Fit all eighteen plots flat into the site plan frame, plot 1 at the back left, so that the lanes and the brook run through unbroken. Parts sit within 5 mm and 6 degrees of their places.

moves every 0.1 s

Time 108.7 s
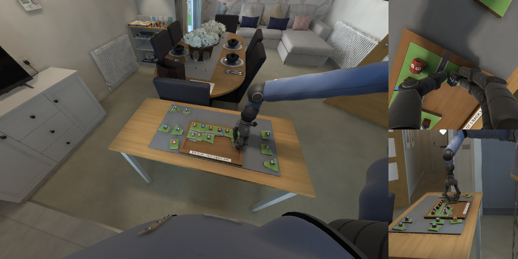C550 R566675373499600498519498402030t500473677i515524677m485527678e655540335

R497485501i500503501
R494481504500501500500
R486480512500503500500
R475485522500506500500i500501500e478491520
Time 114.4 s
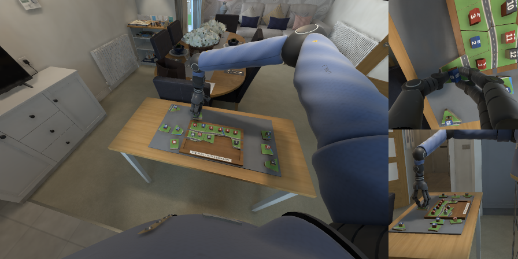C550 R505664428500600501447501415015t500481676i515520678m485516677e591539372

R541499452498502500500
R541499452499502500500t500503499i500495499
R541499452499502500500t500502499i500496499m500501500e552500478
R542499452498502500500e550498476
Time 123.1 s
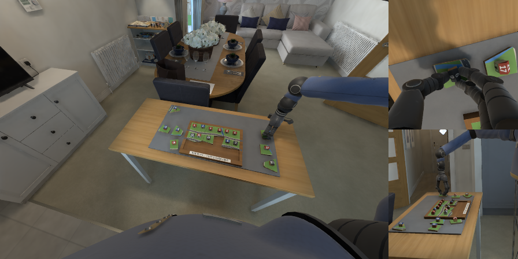C550 R623676393500600500448500415014t500482676i515520678m485515676e675544308

R499475499m500499500
R499474499i500493498
R498478499t500503499i500494498m500501501
R495485498t500502499i500495498m500502501e498494502
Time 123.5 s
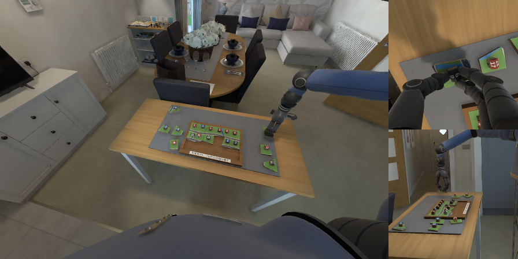C550 R623667393500600501447500415013t500482676i515520679m485515677e676541306

R489492498t500501500i500495499m500502501
R475496496500500501500t500501500i500496499m500502501
R460498493500501502500t500501500
R448498491500501503500m500502500e491501516
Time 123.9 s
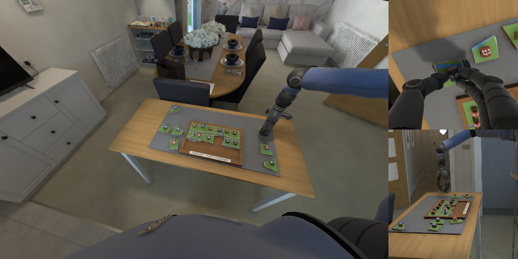C550 R613665392498600501447500415016t500480677i515520679m485517678e674540309

R443499490500502504500t500501499i500497499e489501518
R440498490500502504500e489501519
R440499489500502504500e486504521
R440498490501501505500t500503499i500496499e485502521
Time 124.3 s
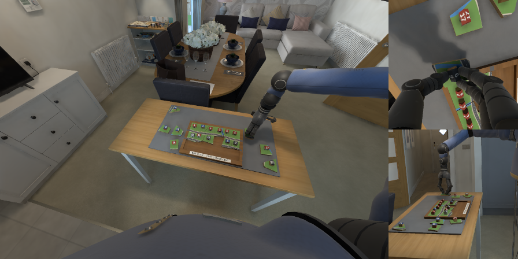C550 R589666388494600501445497417017t500480677i515520679m485518677e668540318

R441499489501501505500t500505498i500494498m500498499
R440497490501502505500t500506498i500493498m500497499
R440499490500502504500
R440499490500502504500m500498500e479503526
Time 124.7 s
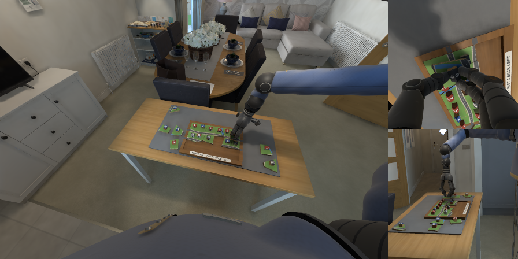C550 R561666383487599502443495418014t500481676i515519679m485516677e661542328

R442498490500501504500
R449498491501501504500t500504499i500494498
R457498492501501504500t500503499m500501500
R470499494t500502499i500495498
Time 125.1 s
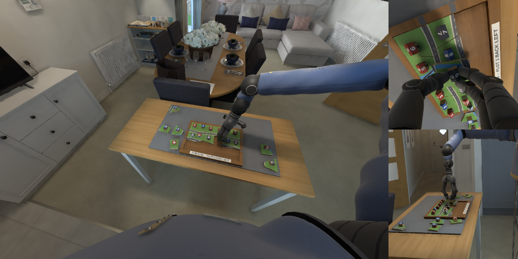C550 R541665380483598503442493419014t500481676i515519679m485516677e651543339

R481499496500501502500t500502500m500502501e493501507
R490501498t500502500i500496499e497501503
R496504498t500503499i500495498
R499508498i500496499
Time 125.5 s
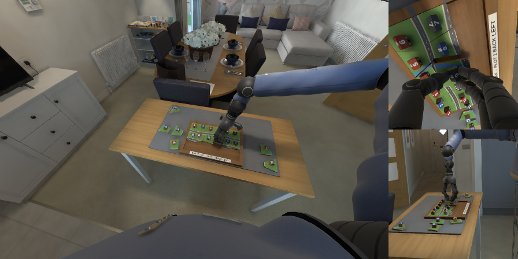C550 R538668379482598503441492420015t500481677i515519678m485517678e649544341

R500510499t500502499
R499510499m500501500
R499507499t500501500i500497499
R499503499
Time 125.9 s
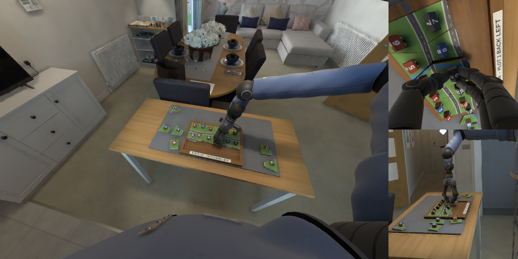C550 R538672379481598503441492420016t500480677i515519679m485518678e648547342

Ri500496499
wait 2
Ri500497499
hold
R499499499501501501500m500501500
R498500499501501502500i500498499
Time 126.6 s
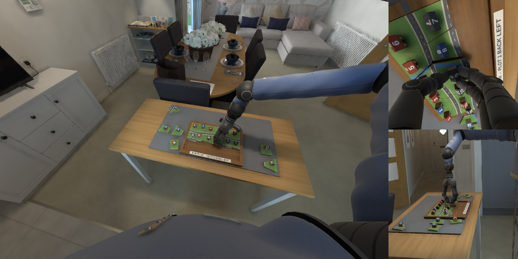C550 R538672379481598504441492420017t500480677i515519679m485518678e649547341

R499503499
R499505499i500497499
R500505499t500503499m500499500
R500502499i500496499
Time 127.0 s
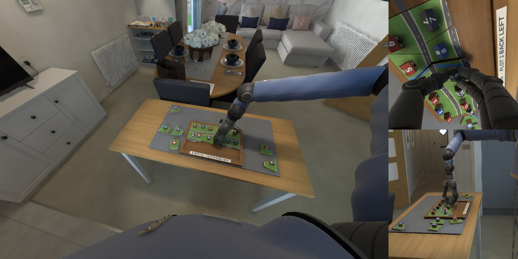C550 R537674379480598504441491420017t500480677i515519678m485519678e649549341

R501500499500500499500
R501500499500500498500
R499501500499500494500
R496502500498500491500t500502499
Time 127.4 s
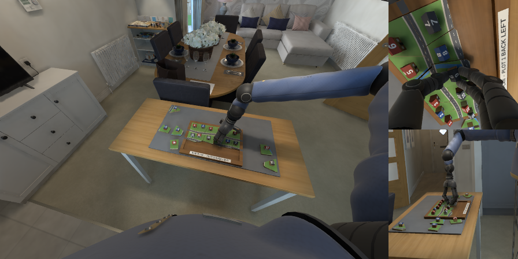C550 R538675379483598504440493420016t500480677i515519679m485518678e647549343

R494502500498500490500i500497499
R495502500498500491500
R497500501
R498499501i500496499e492498505
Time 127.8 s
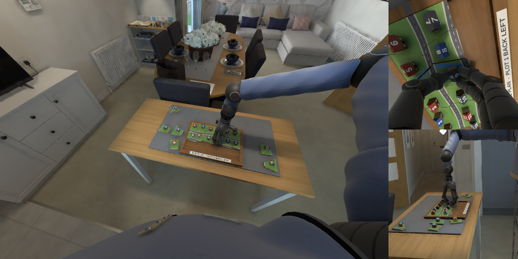C550 R537676379494600501440497420016t500480677i515519679m485518678e638547351

R500500500500500499500t500503499m500499500
R499502500
hold
hold
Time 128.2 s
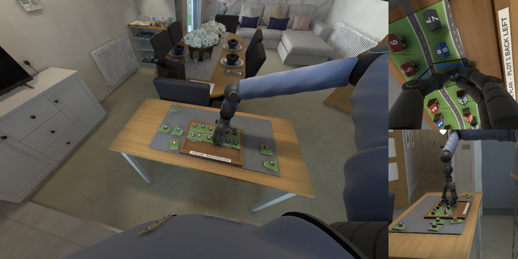C550 R537677380495600501440498420015t500480676i515519679m485517678e636546352

hold
R499498499t500501500i500497499
Ri500499500
R499497499t500499500i500501500m500501500
Rt500498500i500502500m500503500
R499497499t500496500i500503500m500504500
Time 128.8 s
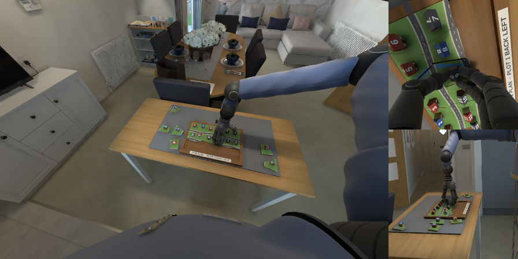C550 R537676380495600501440498420018t500479677i515521679m485518678e636546352

R499497499t500496500i500504500m500505500
R495493501500498500500t500493499i500507499m500508500
R487488503500495500500i500505499
R472482507500488499500t500496500
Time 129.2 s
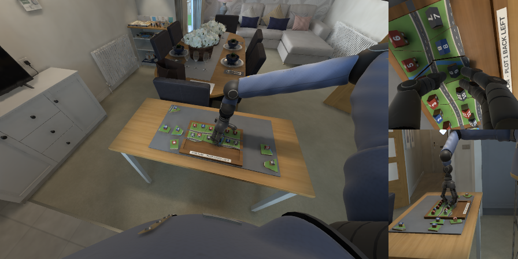C550 R535674381495600501442498418031t500472676i515527678m485525678e634545353

R456480511500480499500e461486524
R445484515500475499500e449486529
R440489516500473499500e444490529
R439494516500473499500e441494527
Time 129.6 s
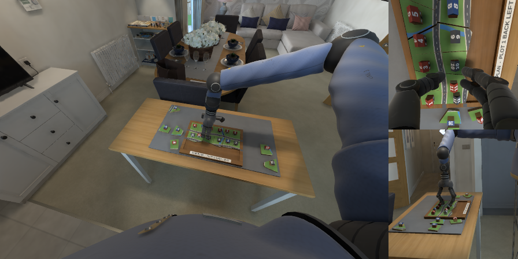C550 R518668386496600499468498405034t500471677i515528678m485527678e614539364

R439498516501473499500e440496524
R440499516501472500500e437498521
R439498515501472500500e439496517
R439499515501473500500e438496514
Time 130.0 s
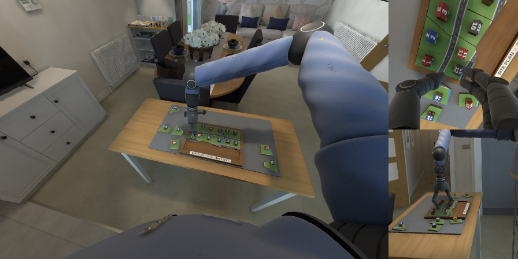C550 R493668393498600498508498400034t500471677i515528678m485527678e587537373

R439499516501473500500
R439497517502472500500
R440499516502472500500
R442500515502474500500
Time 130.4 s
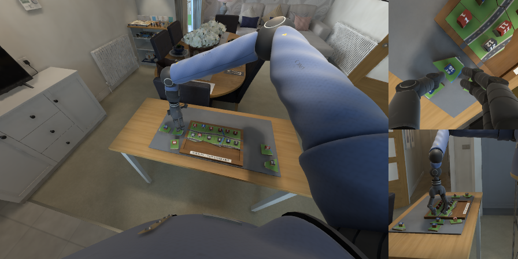C550 R464667400500600498551499414034t500471677i515528678m485527678e560535377

R445501514502475500500e440499499
R454504511501479500500e448500497
R465507509501484500500
R480508505502491500500
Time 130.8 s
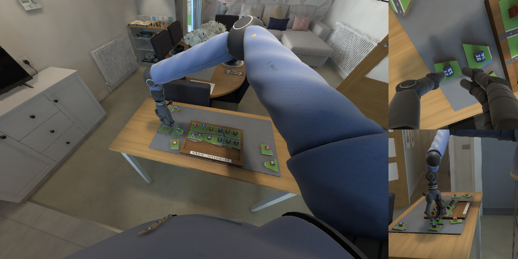C550 R445670406501600499575499434034t500471677i515528678m485527678e538535376

R490505502501496501500
R497502500
hold
R500499499501500500500
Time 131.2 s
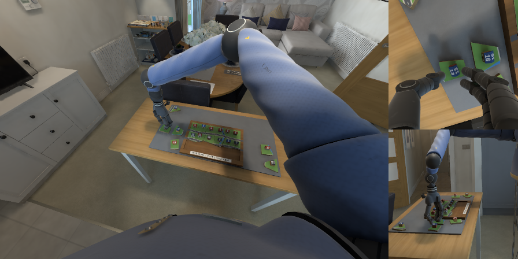C550 R442671407500600499577500437034t500471677i515528678m485527678e535536376

hold
R499500498
R499504498
R499509499
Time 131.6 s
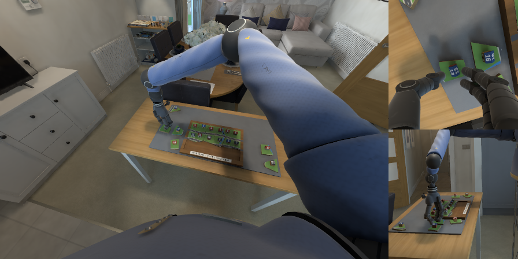C550 R442672407500600500578500437034t500471677i515528678m485527678e535536376

R499512499
R499513499
R500510499
R500505500
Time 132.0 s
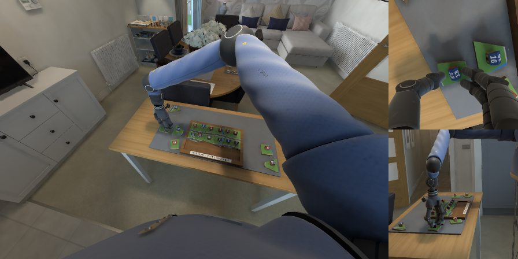C550 R442678407500600500578500437034t500471677i515528678m485527678e534540376

hold
hold
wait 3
R500499498
hold
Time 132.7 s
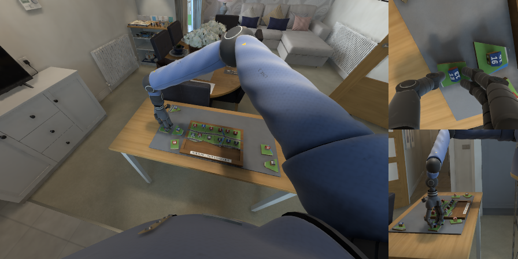C550 R442678407500600500578500437034t500471677i515528678m485527678e534540376

hold
hold
R499500499t500505500i500495500m500492500
Rm500491500
Rt500505500i500495500m500496500
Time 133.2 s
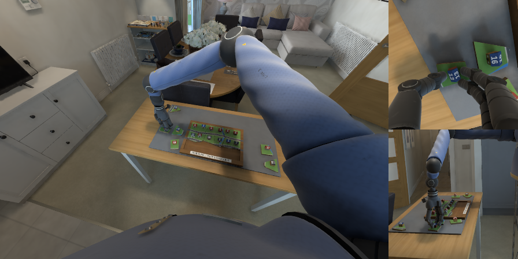C550 R442678407500600500578500437025t500475677i515524678m485521678e534541376

Rt500505500i500495500m500496500
Rt500505500i500495500
Rt500503499i500498499
Rt500509497i500493498m500493498
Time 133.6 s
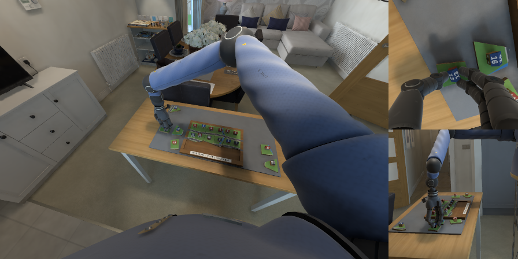C550 R442678407500600500578500437018t500479677i515520678m485518678e534541376

Rt500515494i500489496m500489496
R500494499t500513495
R500487499i500487496m500494498
R500479499t500507498i500491498m500498500
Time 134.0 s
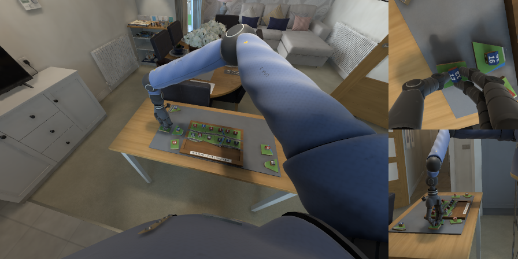C550 R443675406500600500577500437011t500483675i515520678m485512676e535539376

R501474497500502500500t500503499i500493498m500501501
R508475492499509499500i500494498m500502501
R517479486498517498500t500502500
R528486479497526498500t500501500i500495499m500502501
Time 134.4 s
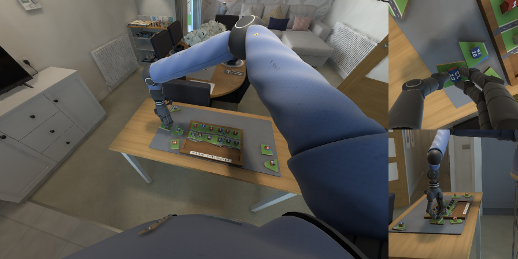C550 R447667404501600499569499427013t500482676i515521678m485513677e541534376

R534493473497533498500e537506503
R539499470496536498500t500503499i500494499
R539499469495537498500i500495499
R539499469495538499500t500502500
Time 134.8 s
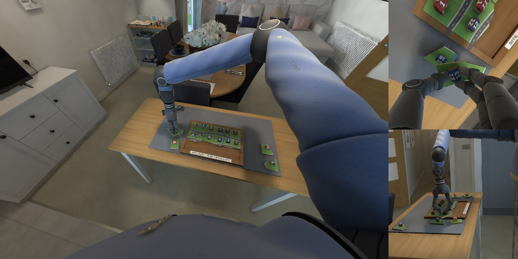C550 R464664390501600493519493402014t500481676i515520679m485514677e560537377

R539500468494538499500t500501500i500496499
R539500469494537500500t500501500i500497499m500501500e556520494
R538500469495536501500e558518491
R535501472496533501500t500501499
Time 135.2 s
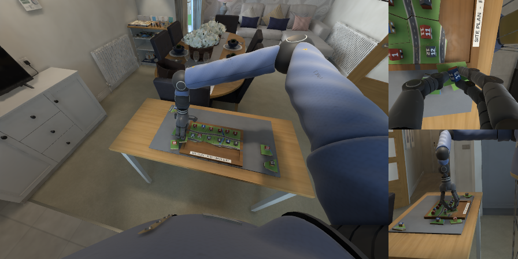C550 R480667378494599488466486407015t500480677i515520679m485515677e584547375

R530505475496529501500m500501500
R521511481497521501500i500498499
R513511489498513501500t500501500
R506510494499507500500t500503499i500496499m500499500
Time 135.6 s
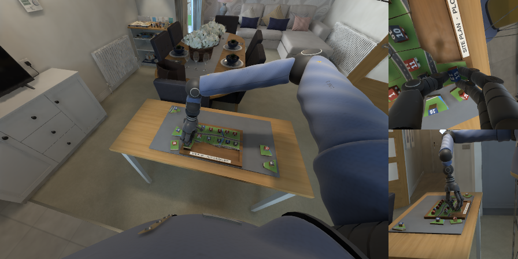C550 R488672372489598487442483420016t500479677i515520678m485516677e599555370

R501507497t500504499m500498500
R499503498i500495499
Ri500496499
Rt500502500m500501500
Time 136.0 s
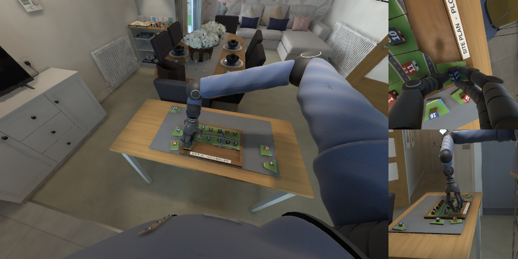C550 R488674371489598487441483421014t500480677i515520679m485514678e600557370

Ri500497499
Rt500501500
R499499500501501500500i500498499m500501500
R499500500
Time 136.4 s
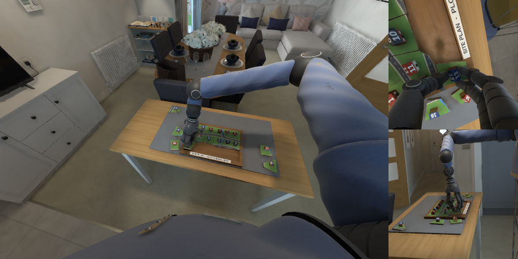C550 R488674371489599487441483421016t500480677i515520678m485516678e600557370

R499503499501501501500
R499506499
R499505499
R498502501
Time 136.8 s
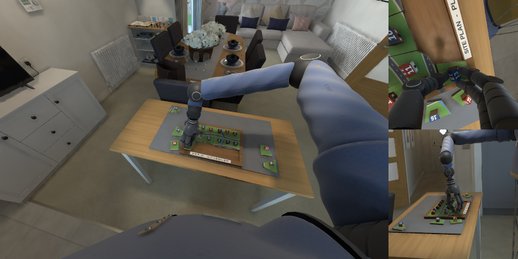C550 R488676371488598488440483422016t500480677i515520678m485516678e601558370

R497500502501500499500t500501499
R497500501502500498500
R497501499505500497500
R497502497508500495500
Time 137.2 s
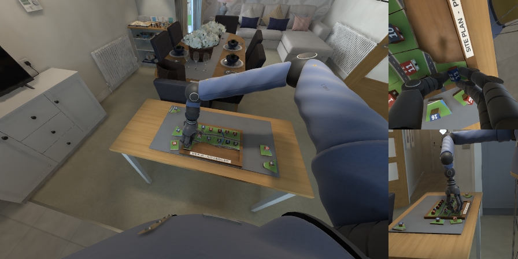C550 R488677372491599493440488421016t500479677i515520678m485516678e598558371

R497503496509500494500t500503499i500497499m500499500
R497502496508500495500t500504499i500496499
R497501496t500504499m500498500
R499500497
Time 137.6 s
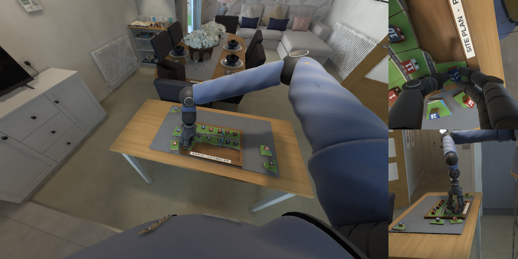C550 R487678371496600501439499420014t500480677i515520678m485515678e592557373

R500501498500500499500t500502499m500499500
R500502498i500497499m500501500
Rt500501500
R498500499
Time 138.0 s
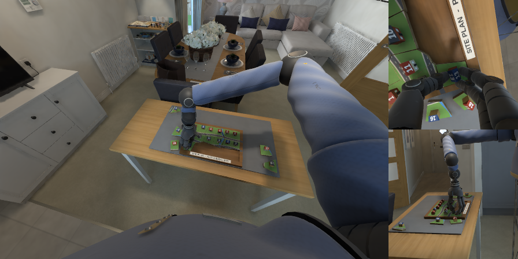C550 R487679371497600501439499420015t500480677i515520678m485515678e591557373

Rt500501500m500501500
R499499499i500498499
Rt500501500
Ri500499500
R499498499t500499500i500501500
R499497499t500498500i500502500m500502500
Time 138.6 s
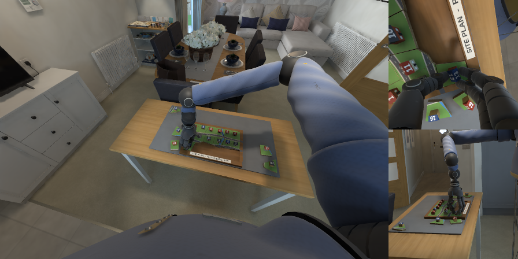C550 R487679371497600501439499420016t500479677i515520678m485516678e591557373

Rt500496500i500504500m500504500
R499498499t500495500i500505500m500505500
R499497499t500493500i500507500m500510500
R499493499i500504500
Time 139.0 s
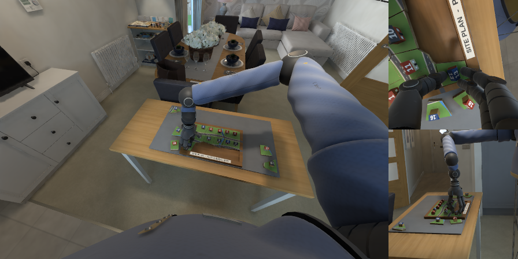C550 R487678371497600501439499420027t500474677i515526678m485521678e591557373

R500488499
R504483498500498500500e508486500
R510480496500496500500
R525483493500491500500e522465493
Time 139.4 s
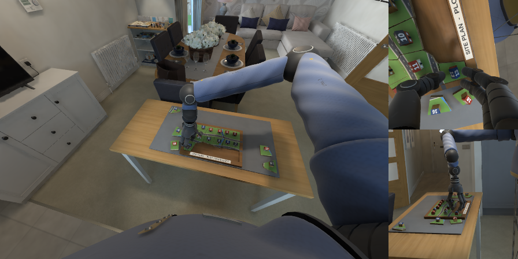C550 R489673370497600501442499419034t500471677i515527678m485527678e594552372

R541490488500485500500e534469488
R552493485500481499500e549482482
R557496484499480499500e554491478
R559501483499479499500e556496474
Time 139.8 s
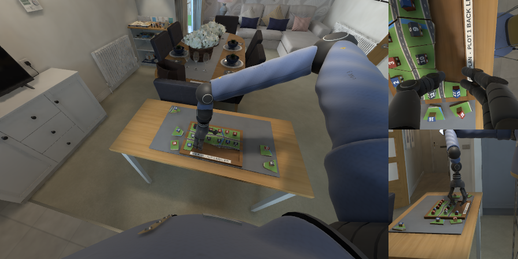C550 R510670365497600501464499407034t500471677i515527678m485527678e612542366

R557498484500479499500e557497471
R555500484500480499500e556506468
R552499485500481499500
R553499485499481499500
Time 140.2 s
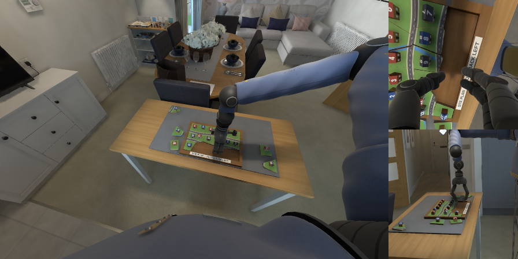C550 R533670359497600500493500400034t500471677i515527678m485527678e634542352

R555499484499480499500
R558498483500479499500e552496454
R558498483500479499500
R558499483500479499500
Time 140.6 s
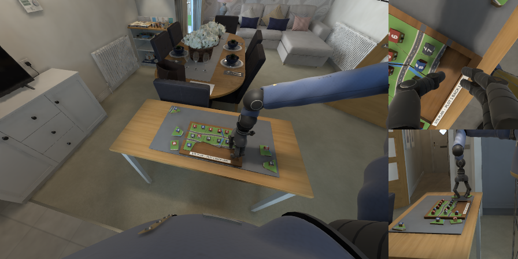C550 R554670353498600499519500402034t500471677i515527678m485527678e656541334

R558500483500479498500
R558499483501479499500e544502439
R558498483501479499500e542501435
R558498483500479499500
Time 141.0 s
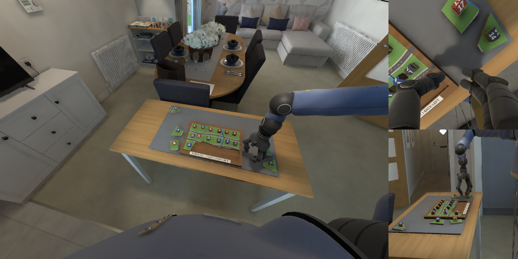C550 R582670346499600500551501414034t500471677i515527678m485527678e675542308

R557498483500479499500
R553500485500480499500
R547501487501483499500
R535504490501487499500
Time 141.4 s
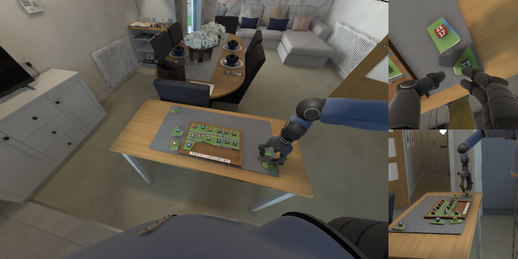C550 R605671340499600500573501432034t500471677i515527678m485527678e687547281

R522507493500491499500
R511507496500495499500
R504506499
R500503499
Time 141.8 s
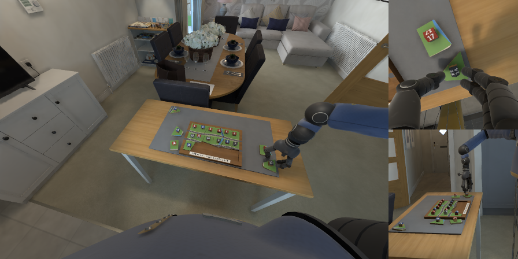C550 R612674339499600500579501439034t500471677i515527678m485527678e689549274

R499500499500500499500
hold
hold
R498504497e501508496
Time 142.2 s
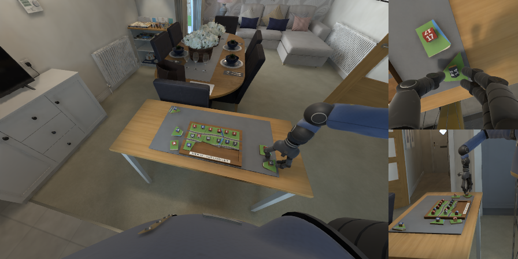C550 R612674339500600500579500439034t500471677i515527678m485527678e689549275

R498509496
R498512496
R498511499
R499509499
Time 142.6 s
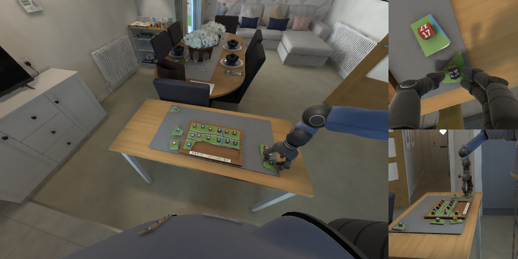C550 R611678338500600500579500439034t500471677i515527678m485527678e689550276

R499505499
hold
hold
hold
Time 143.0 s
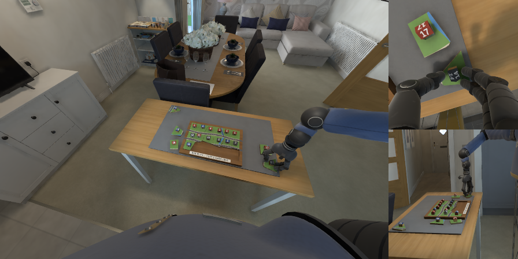C550 R612679338500600500579500439034t500471677i515527678m485527678e689550276

R499499499t500506500i500494500m500496501
R499500499
Rt500506500m500495500
Rt500506500i500494500m500494500
